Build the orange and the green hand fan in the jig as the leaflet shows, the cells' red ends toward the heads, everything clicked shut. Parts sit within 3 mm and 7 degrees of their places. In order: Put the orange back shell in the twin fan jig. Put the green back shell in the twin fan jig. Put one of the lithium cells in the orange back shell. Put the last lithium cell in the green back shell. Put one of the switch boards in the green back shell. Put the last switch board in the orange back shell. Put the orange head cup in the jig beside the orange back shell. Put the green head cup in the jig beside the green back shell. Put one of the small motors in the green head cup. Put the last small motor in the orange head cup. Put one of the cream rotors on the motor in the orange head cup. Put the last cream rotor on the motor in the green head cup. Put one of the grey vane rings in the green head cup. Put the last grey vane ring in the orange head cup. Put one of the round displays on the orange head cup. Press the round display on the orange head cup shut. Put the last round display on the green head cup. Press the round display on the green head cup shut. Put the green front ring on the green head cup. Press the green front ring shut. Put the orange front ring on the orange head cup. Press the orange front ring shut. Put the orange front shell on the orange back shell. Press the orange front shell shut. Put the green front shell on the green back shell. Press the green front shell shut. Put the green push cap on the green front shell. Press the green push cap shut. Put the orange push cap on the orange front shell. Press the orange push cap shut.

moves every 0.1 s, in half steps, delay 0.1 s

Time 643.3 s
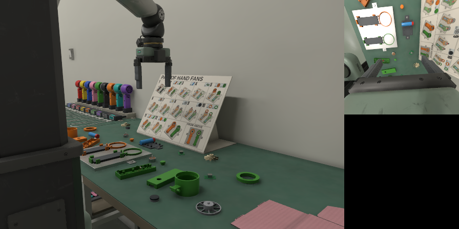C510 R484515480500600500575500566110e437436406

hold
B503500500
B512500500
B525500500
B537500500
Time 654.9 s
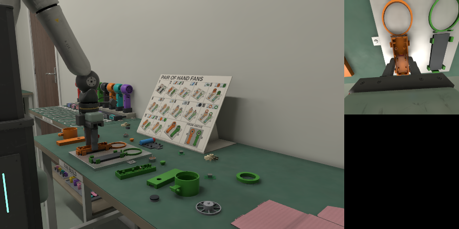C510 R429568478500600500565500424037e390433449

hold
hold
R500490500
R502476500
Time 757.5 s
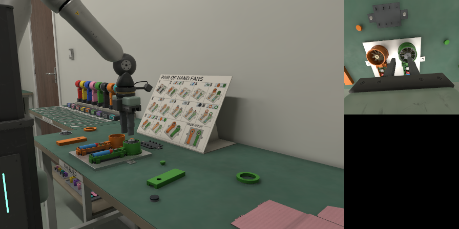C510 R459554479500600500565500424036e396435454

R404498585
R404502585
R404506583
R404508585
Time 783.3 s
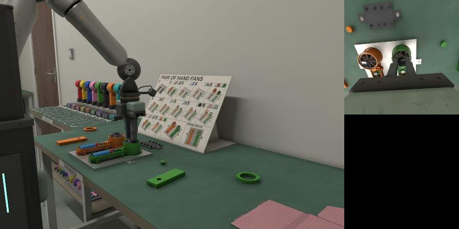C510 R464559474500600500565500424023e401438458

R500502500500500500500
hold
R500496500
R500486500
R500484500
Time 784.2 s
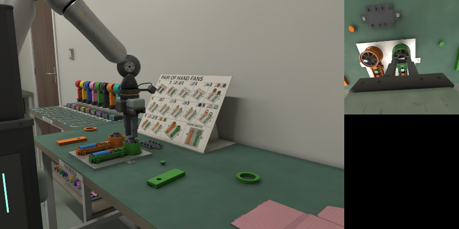C510 R464556474500600500566500425029e399437456

R500500500500500500472
hold
hold
hold
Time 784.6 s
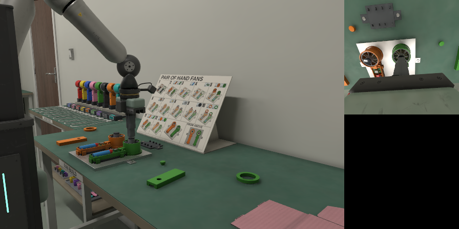C510 R464556474500600500566500425000e399437456

hold
R500506500
R500510500
R500512500
R500512500
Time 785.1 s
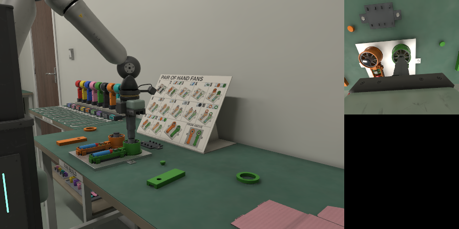C510 R464557474500600500566500425000e400437457

R500516500
R500520500
R498524500
R500528500
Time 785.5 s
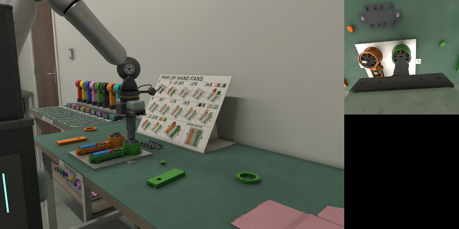C510 R464558474500600500566500425000e400438457

hold
hold
R498514500
R500500500
R500486498
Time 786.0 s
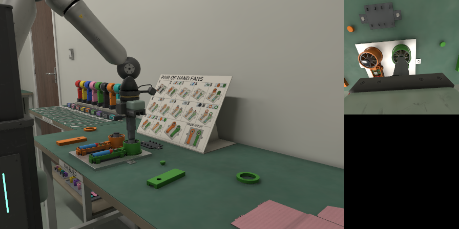C510 R464558474500600500566500425000e400438457

R508472496
R531468480
R558472465500500500540
R582482450500500500540
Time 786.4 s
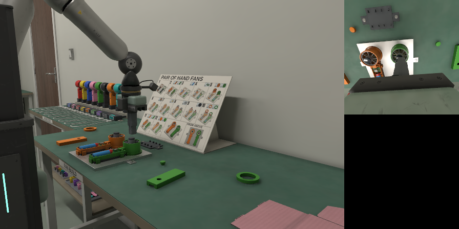C510 R467553472500600500566500425000e400437455

R597494441500500500540
R605504437500500500537
R605508435
R605510435
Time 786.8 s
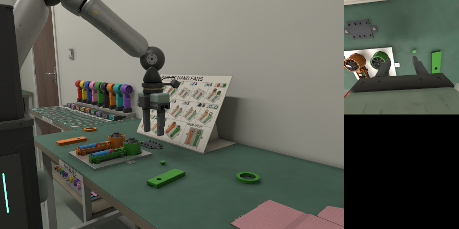C510 R487551460500600500566500425074e412442457

R605514437
R605516437
R605516435
R605518435
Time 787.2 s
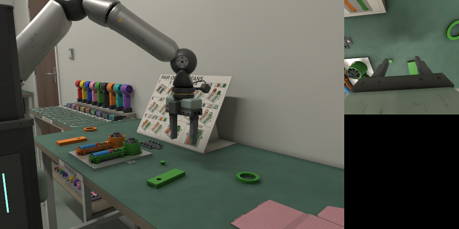C510 R510554445499600500566501425074e431453455

R603520437
R603522439
R599524439
R586528448
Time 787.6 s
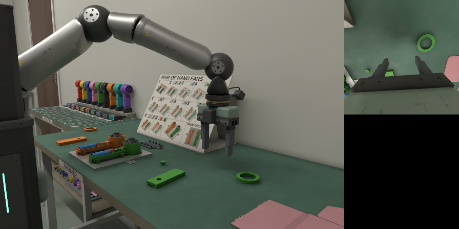C510 R533558431499600500566501425074e449470447

R568528459
R545528476
R523524487
R508512498
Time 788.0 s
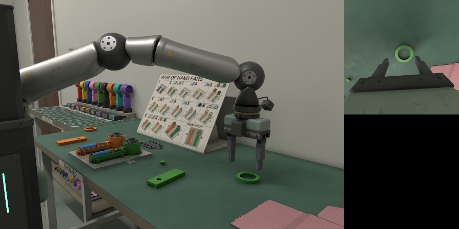C510 R548564421499600500566501425074e461489437

R502504500
hold
hold
R502502502
R504506502
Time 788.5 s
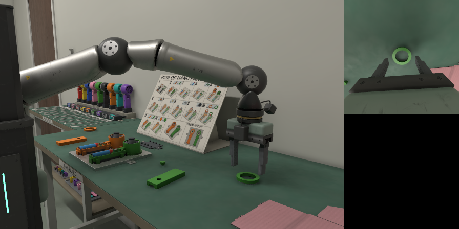C510 R549566421500600500566500425074e462490436

R504510500
R502514500
R500518500
R500518500
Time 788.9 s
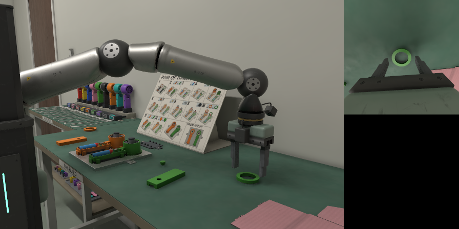C510 R550568421500600500566500425074e462492436

R500516500
R500516500
R500512500
R500506500
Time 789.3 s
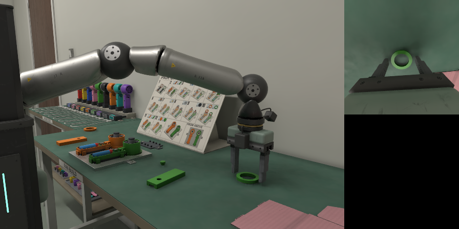C510 R550571421500600500566500425074e463494436

hold
R500500500
R500500500500500500460
R500500500500500500460
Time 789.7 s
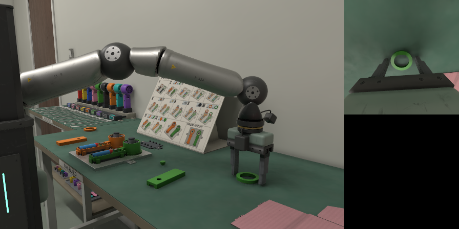C510 R550572421500600500566500425074e463494436

R500500500500500500460
R500500500500500500490
R500500500500500500490
R500500500500500500490
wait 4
R500488500
R496472502
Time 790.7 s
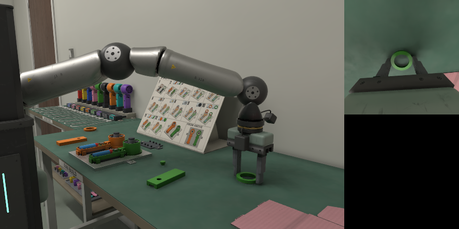C510 R550572421500600500566500425059e463494436

R481458511
R459454524
R434456541
R413464554
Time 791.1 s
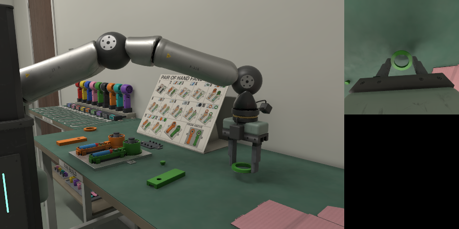C510 R546564424500600500566500425059e459484439

R403470559
R401474559
R399476561
R399476561
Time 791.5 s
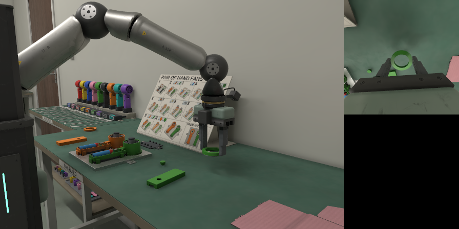C510 R525557436501600500566500425059e443463450

R399476561
R399478561
R399480561
R399482561
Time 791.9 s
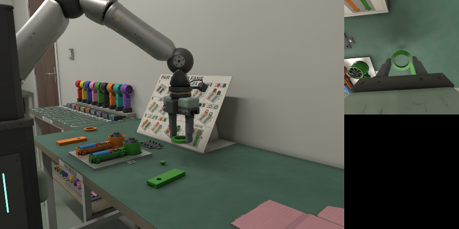C510 R503552450501600500566500425059e424449455

R399484561
R399488563
R403496561
R411504554
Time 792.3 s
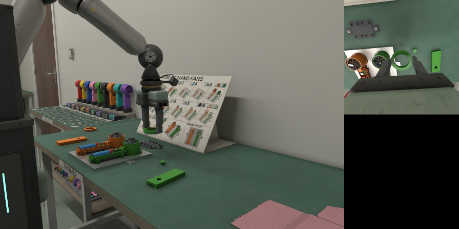C510 R481549464500600500566500425059e406439455

R432516541
R453526528
R477528515
R492522506
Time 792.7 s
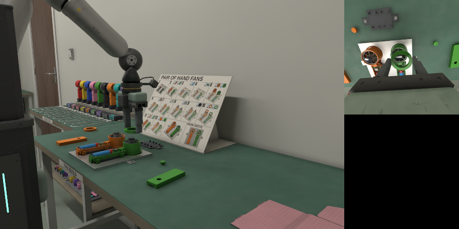C510 R465552474500600500566500425059e398436454

R500514500
hold
R500502500
hold
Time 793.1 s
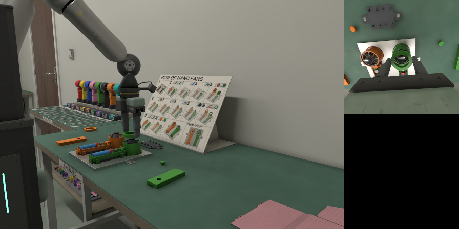C510 R464555474500600500566500425059e399437456

hold
hold
R500506500
R500512500
R500516500
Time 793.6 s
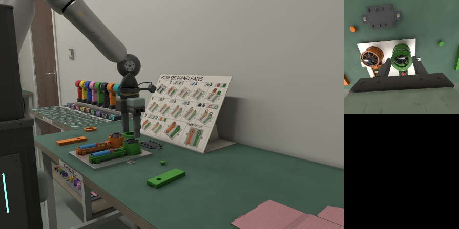C510 R464556474500600500566500425059e399437456

R500516500
R500512500
R500508500
R500508500
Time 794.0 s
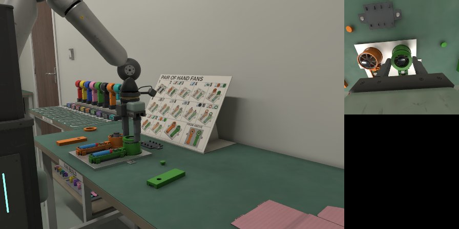C510 R464559474500600500566500425059e401438458

R500508500
hold
hold
hold
R500502500500500500510
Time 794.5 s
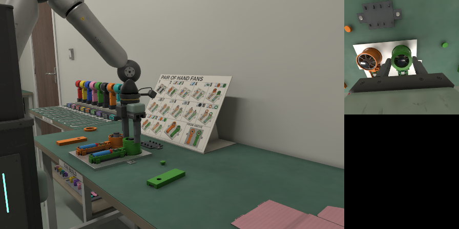C510 R464560474500600500566500425059e402438458

hold
hold
hold
R500498500
R500490500
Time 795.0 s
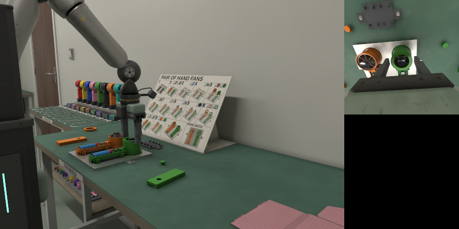C510 R464560474500600500566500425069e402438458

R500482500
R500482500
R500488500
hold
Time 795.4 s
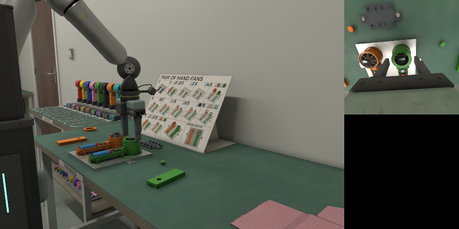C510 R464557474500600500566500425069e400437457

hold
R500500500500500500471
hold
hold
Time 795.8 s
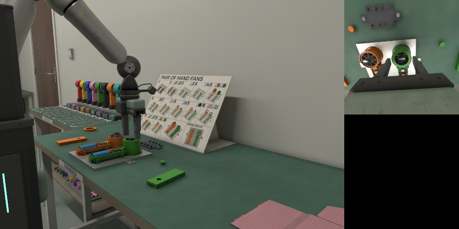C510 R464557474500600500566500425045e400437457

hold
R500502500
R500506500
R500510500
R500512500
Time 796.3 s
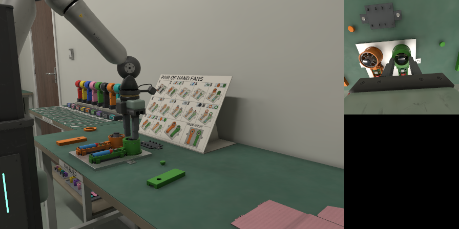C510 R464557474500600500566500425040e400437457

R500512500
R500514498
R500520500
R500524500
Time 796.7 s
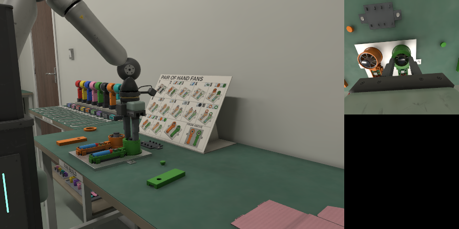C510 R464559474500600500566500425040e401438458

R498528498
hold
hold
R498514498
R498500500
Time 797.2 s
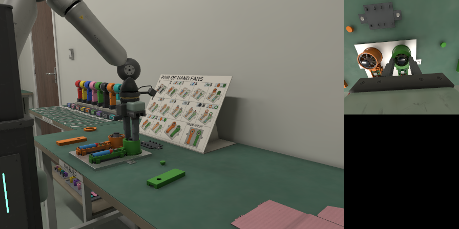C510 R464559474500600500566500425040e401438458

R496486502
R492472508
R480470531
R463474556500500500534
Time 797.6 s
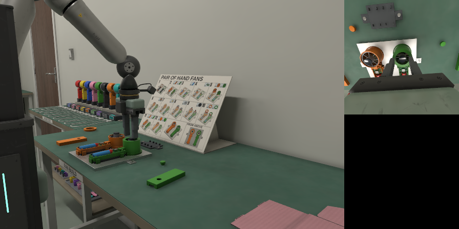C510 R463556475500600500566500425040e399437456

R446482579
R435492593
R431500600
R429504602
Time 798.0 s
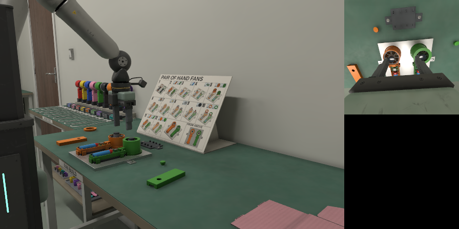C510 R453552491500600500566500425074e392435457

R429506602
R429508600
R431510600
R431512602
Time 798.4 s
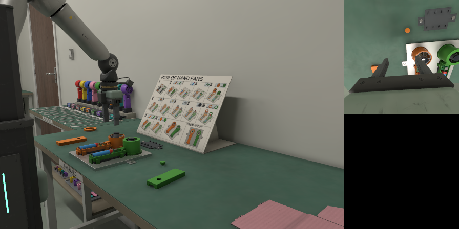C510 R437553514500600500566500425074e386437465

R431514602
R429514600
R429514600
R431516600
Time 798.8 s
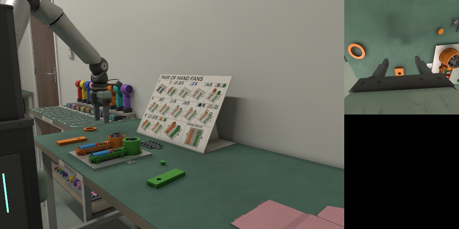C510 R422556536500600500566500425074e381442477

R431518598
R435520595
R444524583
R455528564
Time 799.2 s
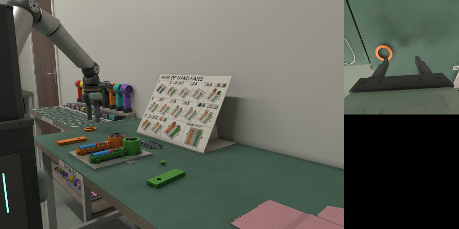C510 R407559558500600500566500425074e375451489

R470526540
R485522521
R494514508
hold
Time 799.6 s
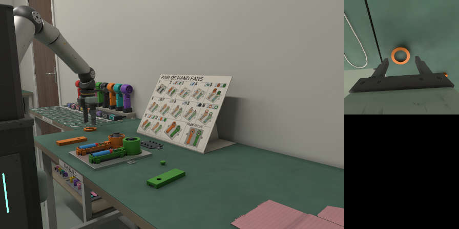C510 R400565568500600500566500425074e373458497

hold
hold
R502506500
R502514502
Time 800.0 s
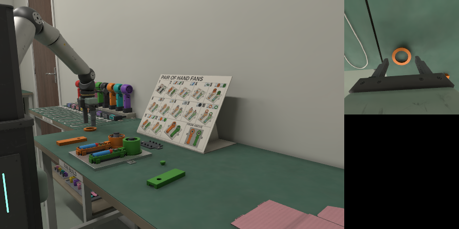C510 R400566568500600500566500425074e373458497

R502520502
R500520500
R500518498
R500516500
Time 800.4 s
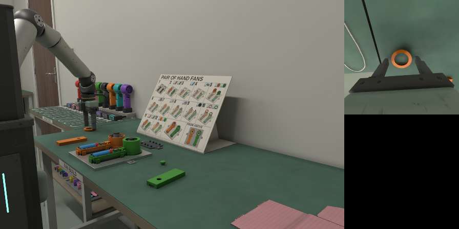C510 R400570568500600500566500425074e373460499

R500512500
R500506500
R500502500
R500502500500500500460
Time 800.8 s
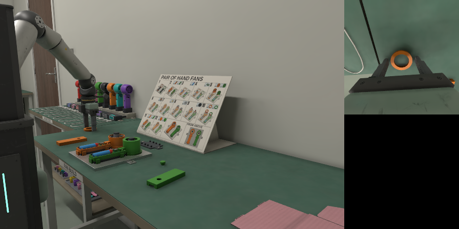C510 R400572568500600500566500425074e373461500

R500500500500500500460
R500500500500500500460
hold
hold
R500500500500500500460
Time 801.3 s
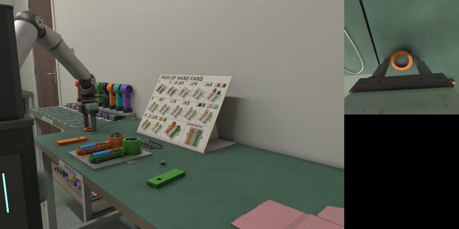C510 R400572568500600500566500425059e373461500

R500500500500500500490
R500500500500500500490
R500500500500500500490
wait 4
R500486500
R504472496
R513460479
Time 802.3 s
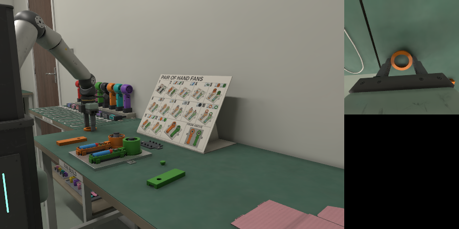C510 R400571568500600500566500425058e373460499

R526456459
R545456432
R558462413
R561466405
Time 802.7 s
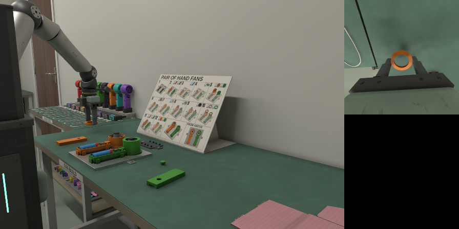C510 R406562559500600501566500425058e375452491

R563470403
R563472403
R565474401
R563476401
